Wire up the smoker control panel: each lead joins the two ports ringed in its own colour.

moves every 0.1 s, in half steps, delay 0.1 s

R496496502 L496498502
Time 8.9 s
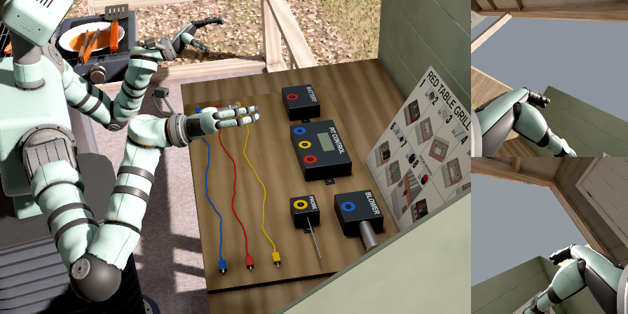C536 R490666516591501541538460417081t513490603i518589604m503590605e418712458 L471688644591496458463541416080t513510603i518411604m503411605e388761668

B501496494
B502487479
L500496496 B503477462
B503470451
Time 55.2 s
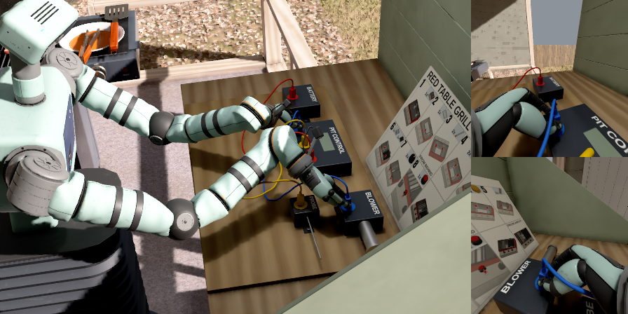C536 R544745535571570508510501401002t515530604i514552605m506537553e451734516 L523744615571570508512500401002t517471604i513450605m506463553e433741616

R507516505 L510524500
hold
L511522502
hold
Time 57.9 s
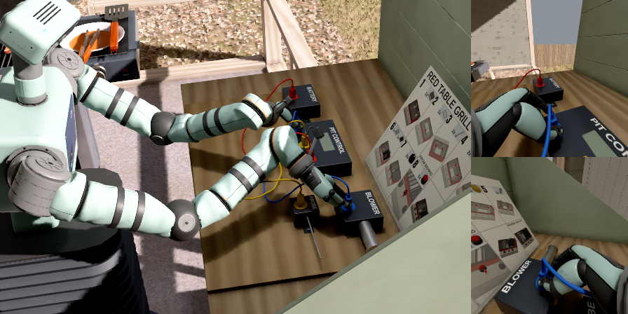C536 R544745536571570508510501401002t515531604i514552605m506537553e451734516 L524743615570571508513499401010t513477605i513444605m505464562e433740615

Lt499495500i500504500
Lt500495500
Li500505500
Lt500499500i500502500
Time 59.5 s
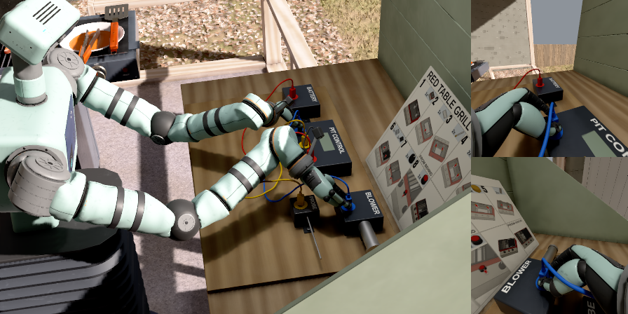C536 R544745536571570508510501401002t515531604i514552605m506537553e451734516 L524743615570571508513499401003t513472604i513449606m505463556e434740615

Lt500504500i500496500m500500504
Lt500505500i500496500
Li500496500m500500502
Li500498500m500500502
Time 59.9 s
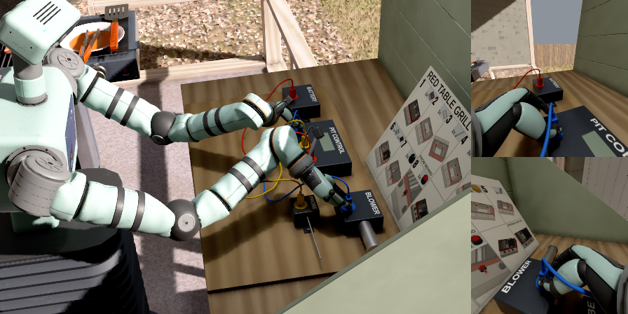C536 R544745536571570508510501401002t515531604i514552605m506537553e451734516 L524743615570571508513499401009t513476604i513445605m505463559e434740615

hold
Lm500500502
hold
hold
hold
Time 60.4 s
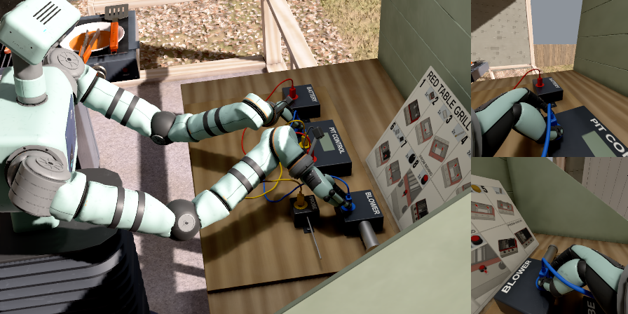C536 R544745536571570508510501401002t515531604i514552605m506537553e451734516 L524743615570571508513499401011t513478604i513444605m505463562e434740615

L498488500
L494478501
L496482501
L498488500t500497500i500502500
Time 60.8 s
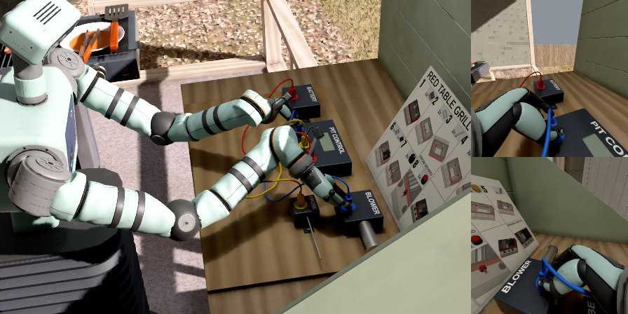C536 R544745536571570508510501401002t515531604i514552605m506537553e451734516 L523740615570571508513499401011t513478604i513444605m505463562e434740615

Lt500495500i500505500
L502500502
L502504502t500496500i500505500
Lt500501500i500505500
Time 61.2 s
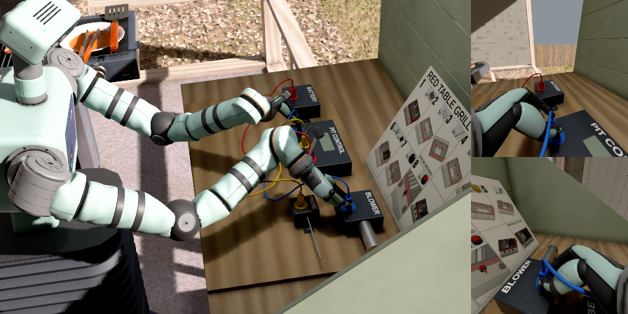C536 R544745536571570508510501401002t515531604i514552605m506537553e451734516 L523739615570571508513499401005t513473604i513449605m505463562e434740615

L502504502i500505500
L504506501t500494498i501506498
L506508501t500491498i501507497m500500499
L506512501m500500498
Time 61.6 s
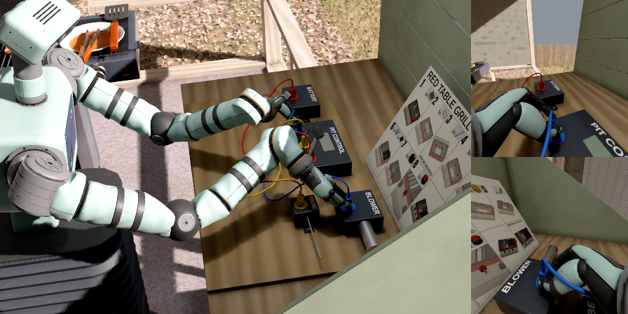C536 R544745536571570508510501401002t515531604i514552605m506537553e451734516 L523739615570571508513499401004t514474604i513451605m505463562e434740615

L508516500e504498509
L511520502m500500498
L511524504t497491498i501507498
L511526502t497489497i501509497m500500498
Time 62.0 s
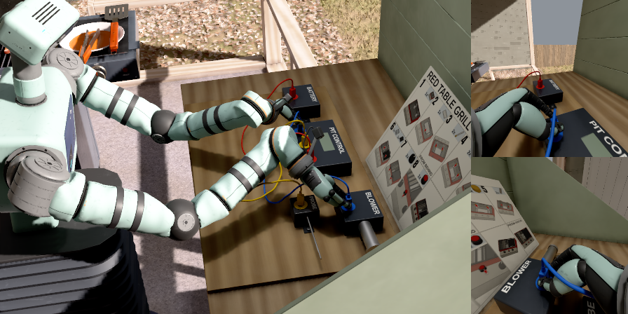C536 R544745536571570508510501401001t515531604i514552605m506537553e451734516 L524743615570571509513499401005t515474605i513450605m505463560e434739616

L508516500
L504512501t499487496i502512496
hold
Lt499485495i502514495m500500499
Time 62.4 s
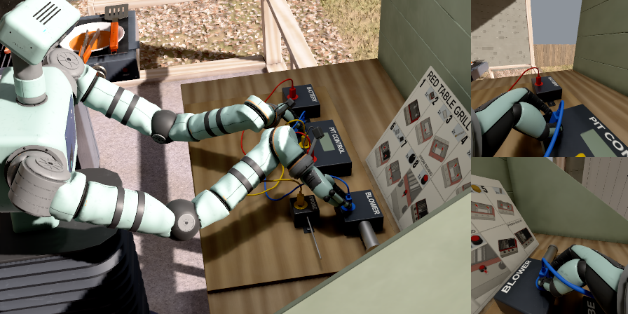C536 R544745536571570508510501401001t515531604i514552605m506537553e451734516 L525744615570571509513499401004t515474605i513450605m505463558e434739616

Lt500484495m500500498
Lt500483494i503515494
Lt500482494i503516494
L500504500t500481493i503517493m500500498
L498504500t500480493i503518493
L498506500t499482493i502517493m500500498
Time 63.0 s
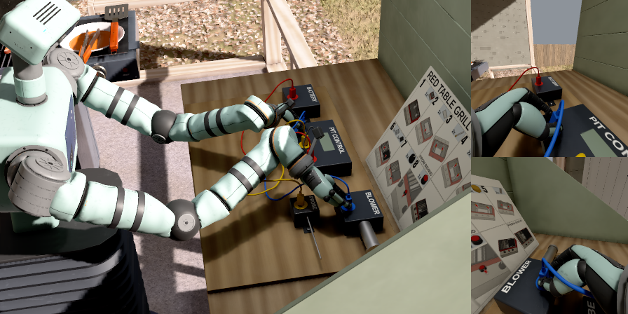C536 R544745536571570508510501401001t515531604i514552605m506537553e451734516 L525744615570571508513499401004t515473605i514450605m505463556e434740616

L498504500t499487496i498513495
Lt498495499i495505498m500500501
L500504500t499500500i500499500
L500502500t500501500i501499500
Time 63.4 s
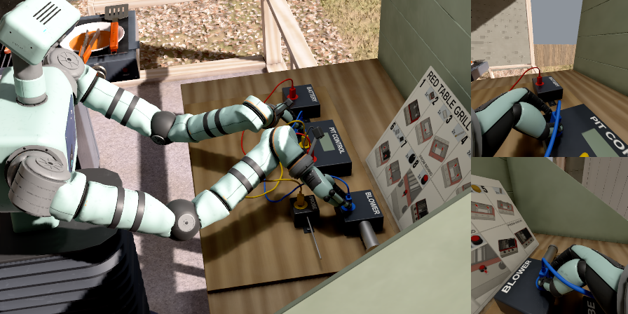C536 R544745536571570508510501401001t515531604i514552605m506537553e451734516 L524744615570571509513499401005t515474605i514450605m505463555e434740616

L502500500t500502500i501498500
L502498502i500498500
L502496502t499503500i500497500
L500492502
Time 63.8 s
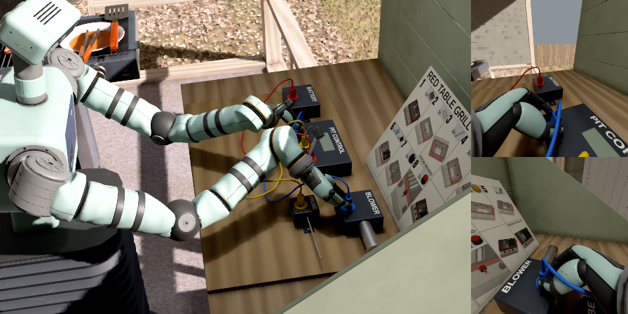C536 R544745536571570508510501401001t515531604i514552605m506537553e451734516 L524744615570571508513499401009t515476605i515447606m505463556e434740616

L500490500t500501500i500498500
L502494500t499500500i499499500m500500503
Lm500500505
Lt498499500
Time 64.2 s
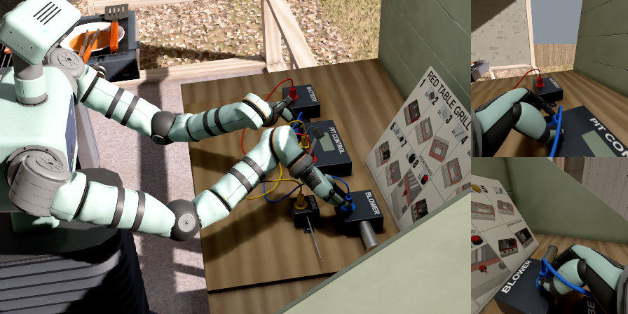C536 R544745536571570508510501401001t515531604i514552605m506537553e451734516 L524743615570571508513499401011t514478605i514445606m505463557e434740615

Li499499500m500501503
L502498500m500500502
L504486499
L508478500
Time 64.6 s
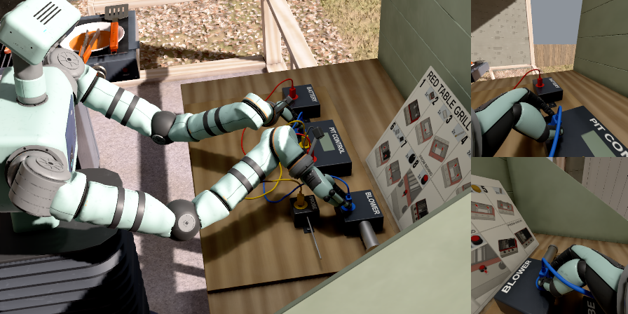C536 R544745536571570508510501401001t515531604i514552605m506537553e451734516 L524741614570571508513499401011t513477605i513444606m506463562e434739615

L508482500
L504490501
L502494502
hold
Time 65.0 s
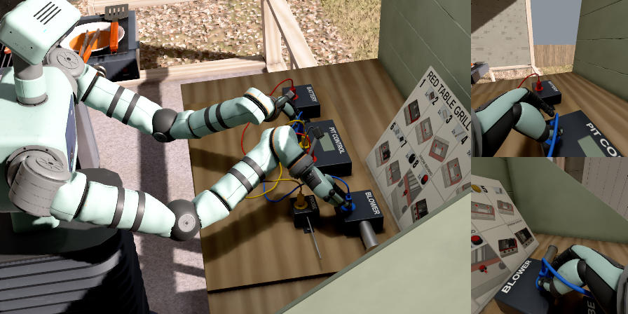C536 R544745536571570508510501401001t515531604i514552605m506537553e451734516 L525738614570571508513499401011t513477605i513444606m506463562e435737615

L502500500
hold
Lt500495500i500504500
Lt500493500i500506500
Lt500493500i500506500
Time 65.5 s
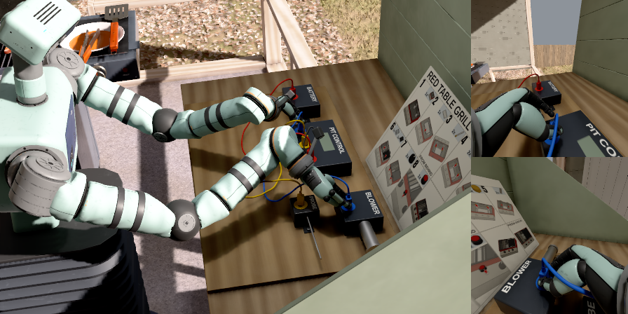C536 R544745536571570508510501401001t515531604i514552605m506537553e451734516 L525738614570571508513499401006t513473605i513447606m506463562e435737614

L502502502t500493500i501506500
Lt500493499i501506500
Lt500493499i501506499
Lt500497499i500503499
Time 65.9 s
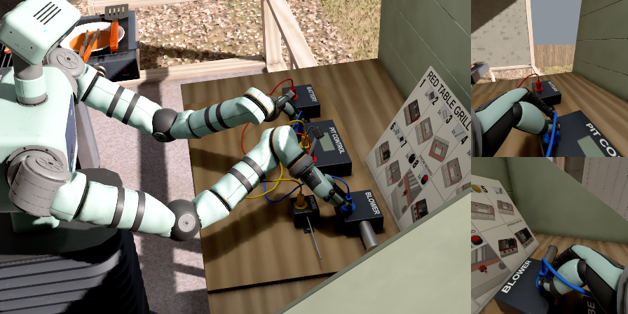C536 R544745536571570508510501401001t515531604i514552605m506537553e451734516 L525738614570571508513499401000t513468605i514452606m506463562e435737615

Lt501486495i502514495m500500499
Lt502475489i504523489m500500497
Lt503469484i506530483
Lm500500497
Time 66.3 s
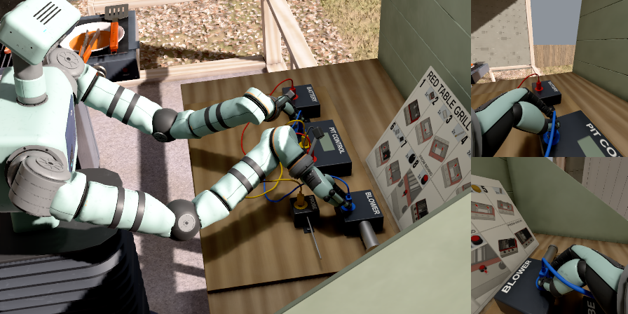C536 R544745536571570508510501401001t515531604i514552605m506537553e451734516 L525739614570571509513499401000t513466605i514453606m506463560e435737615

Lt502477489i504524488m500500497
Lt501485494i503517493
L502502500i502516494m500500497
hold
L500504500t501483493i504519492m500500498
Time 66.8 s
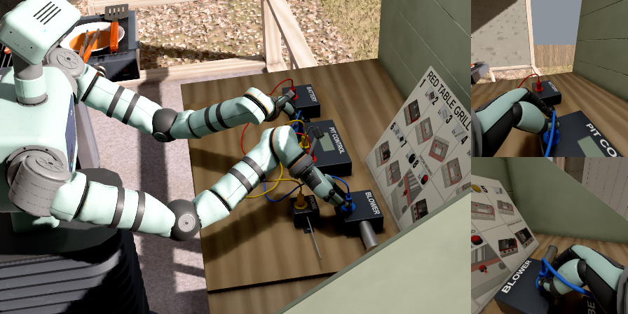C536 R544745536571570508510501401001t515531604i514552605m506537553e451734516 L525739614570571509513499401000t514465605i513452606m506463556e435737615

Lt501480491i504522490m500500498
L500508502t502477489i505524488m500500498
L500510502t502474487i505527486m500499498
L500510502t502472485i505529484
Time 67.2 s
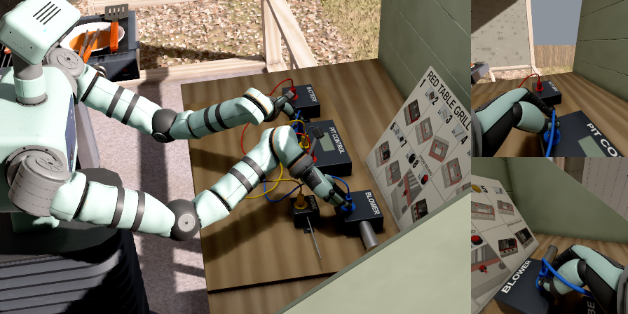C536 R544745536571570508510501401001t515531604i514552605m506537553e451734516 L524739615570571509513500401000t514465605i514453606m506463554e435738615

L502512502t502471484i506530482
L502514502
L502514502
hold
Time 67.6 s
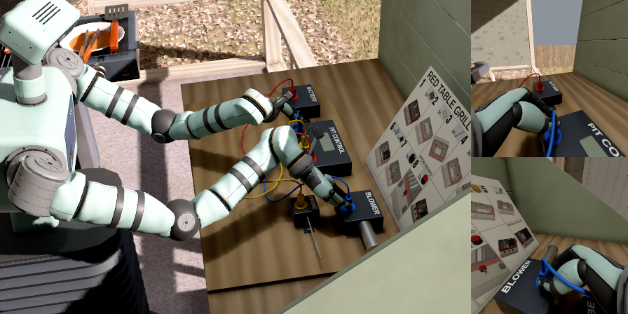C536 R544745536571570508510501401001t515531604i514552605m506537553e451734516 L524739615570570509513500401000t516465605i514453606m506462553e435738615

hold
hold
hold
hold
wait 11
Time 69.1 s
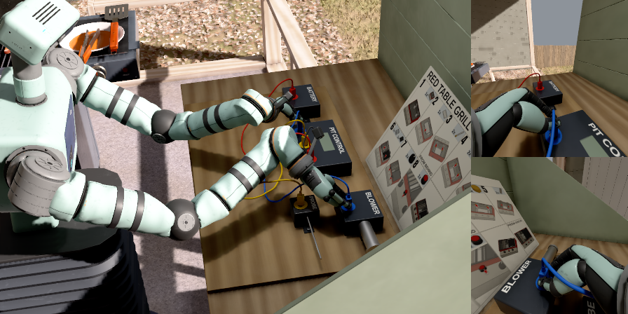C536 R544745536571570508510501401001t515531604i514552605m506537553e451734516 L524739615570571509513500401000t516466605i514453606m506462553e435738615

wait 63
L504512499
L504514499
L504516499t501471485i505529484
hold
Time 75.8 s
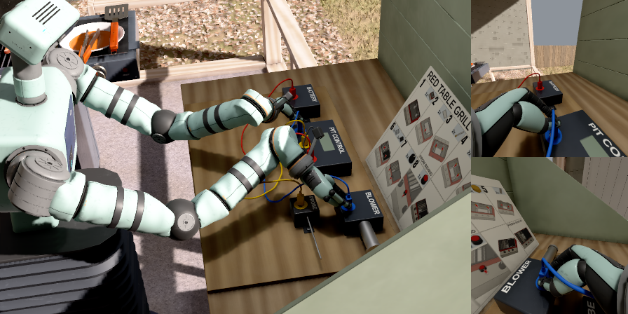C536 R544745536571570508510501401001t515531604i514552605m506537553e451734516 L524739615570570509513500401000t516466605i514453606m506462553e434739615

hold
L506522499
L506526499t501473486
L506528501
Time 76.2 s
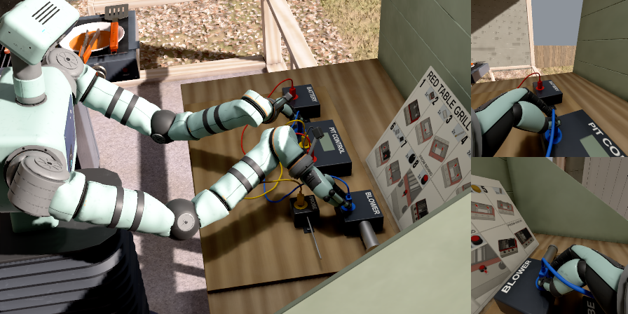C536 R544745536571570508510501401002t515531604i514552605m506537553e451734516 L524741614571570509513500401000t516465605i515453606m506462553e434739615

L506526501
L506528501
hold
L507528503
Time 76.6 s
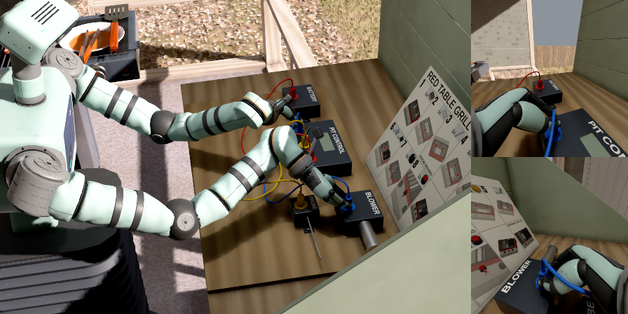C536 R544745536571570508510501401002t515531604i514552605m506537553e451734516 L524741614571570509513500401000t517465605i515453606m506462553e434739615

hold
hold
R507504505 L507518503
R507496503 L507506503t500473486i504528485
R505492503 L507502503t499483491i502519490m500501502
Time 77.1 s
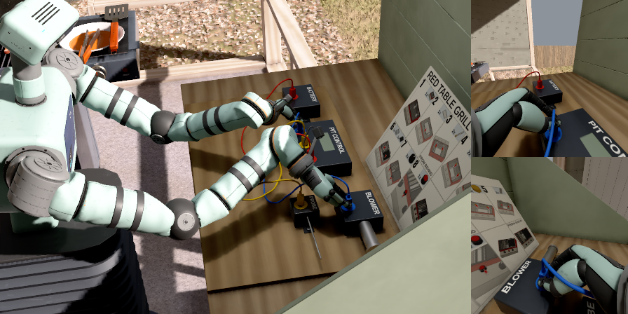C536 R544745536571570508510502401002t513531604i513552605m506537553e452734516 L524741614570571509513500401000t516465605i514453606m506462553e434739615

R503492503t505536479 L504502501t498502498i500501498m500502506
Rt504527487i506471485m500500502 L502500502t498515499i499487499m500500507
R501496504t502505497i502491496m500499506 L500498502t497517500i498485500m500500507
Rt501489501i500507500 Lt497518500i498484500
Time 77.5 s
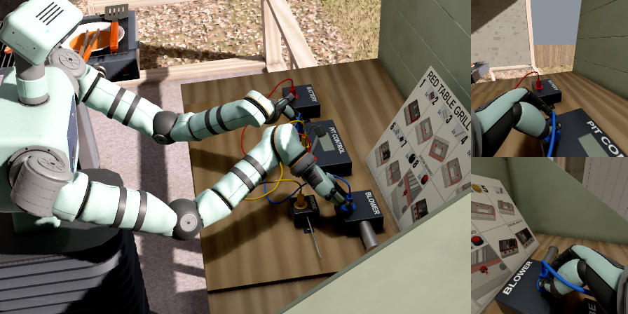C536 R545745536570571508510502401002t512530604i513553605m506537555e451734517 L525741614570571509513500401010t514476604i513444605m506463560e435739614

R498496502t501496501i500501500m500500507 L496496501t498513500i499493500
R490490502t501490501i500505500 Li500499500e504494507
R479482499t500486500i500509500m500500503 L496496501t500508499i500499500
R470472496t500485499i500510500 L485486499t500507499i500497500
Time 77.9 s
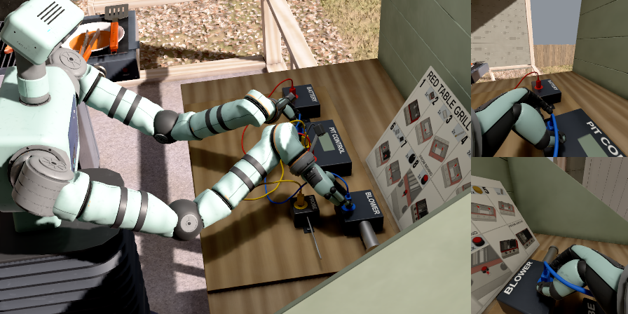C536 R543743536570570509510502401016t513519605i513559605m506537562e451735516 L525740615570571509513499401025t512488604i513438605m506463562e435738615

R464464494t500488499 L473476498e497506503
R457456489t500492499i500502500 L461462499t500503500e495508505
R454454486t500496500 L451452501t501500501e495508503
R456454479 L443448509t501498501e493512504
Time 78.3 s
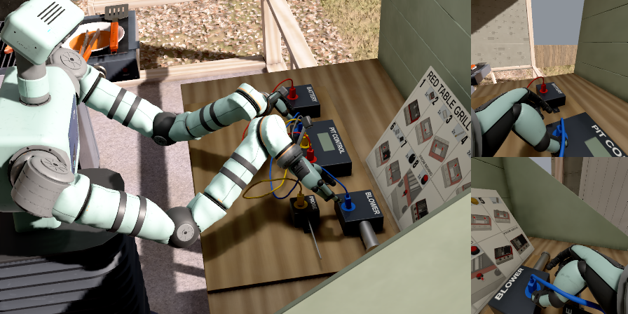C536 R535734533570570509510502401030t513508604i513565605m506536562e448740516 L517732614570571508512499401032t512493603i512435605m506463562e433741615

R460456470t500500501 L436446518t501495501e491514506
R465460461t500502500 L435450529t500495500e489514507
R470464456t500505500 L435456539t500496500e487516507
R474466450t500505500 L437460547e489516507
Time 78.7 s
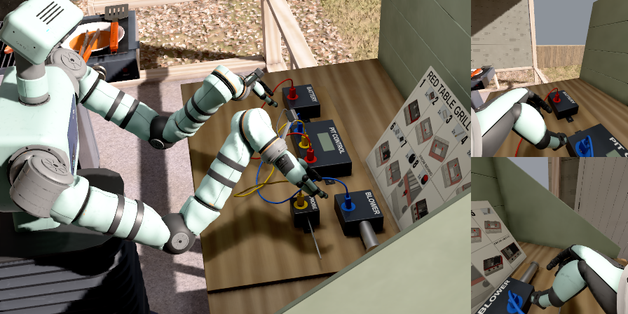C536 R527725525571570509511502401029t513509604i513565605m506536562e446742514 L503722620570571508512499401027t513488604i512435605m506463562e430745616

R478470450 L440464552e492514510
R482474457 L449470548e494508510
R484480467 L462478539e495506507
R490486476 L473484527e497502507
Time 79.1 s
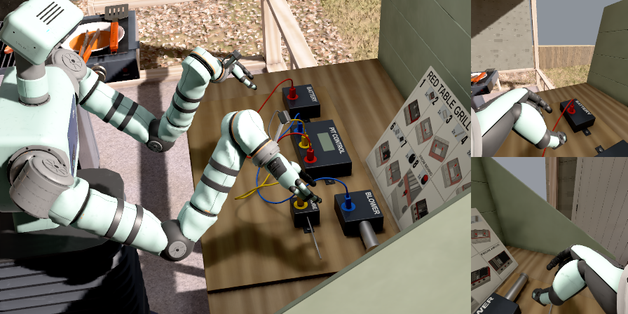C536 R523720515571570509510502401026t513513604i513565605m506536562e445743510 L493715630570571508512499401026t513488604i512435605m506463562e428747618

R495492485 L483490516
hold
hold
L498498500
R496496501
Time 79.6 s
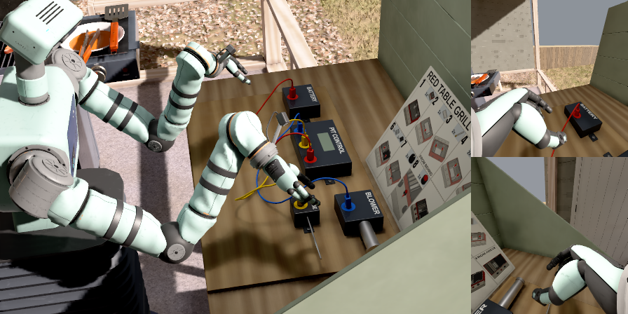C536 R523719513570571509510502401025t513513604i513565605m506536562e445743509 L491714632570571508513499401026t513488604i512435605m506463562e428747618

hold
hold
L496496501
L494494499
hold
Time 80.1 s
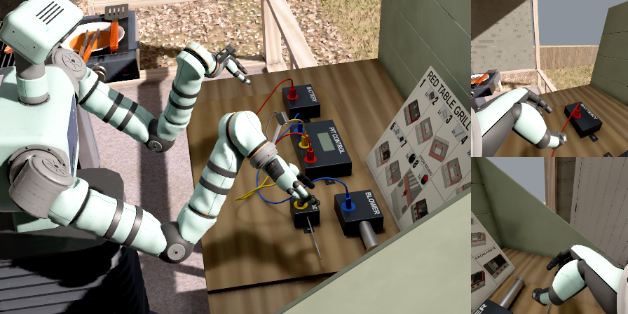C536 R522719513570571508510502401025t513513604i513565605m506536562e445743509 L490714632570571508513499401026t513488604i512435605m506463562e428747618

hold
hold
hold
hold
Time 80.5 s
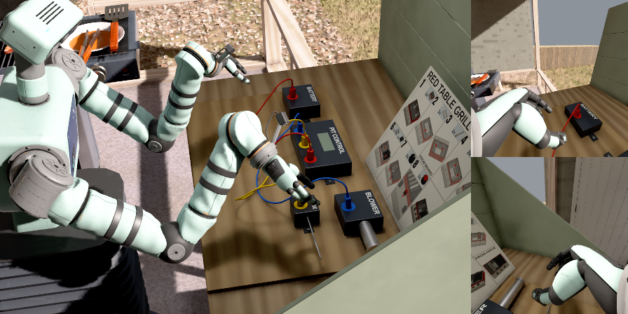C536 R522719513570571508510502401025t513513604i513565605m506536562e445743509 L490714632570571508513499401026t513488604i512435605m506463562e428747618

hold
hold
hold
hold
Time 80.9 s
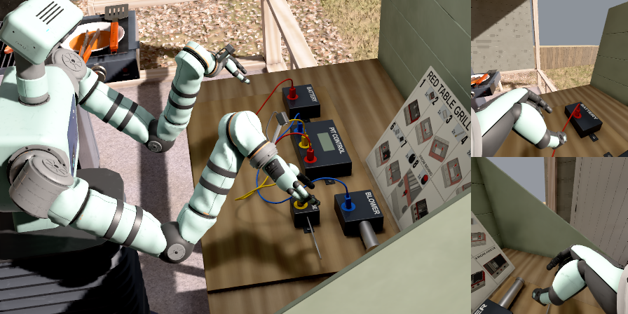C536 R522719513570571508510502401025t513513604i513565605m506536562e445743509 L490714632570571508513499401026t513488604i512435605m506463562e428747618

done
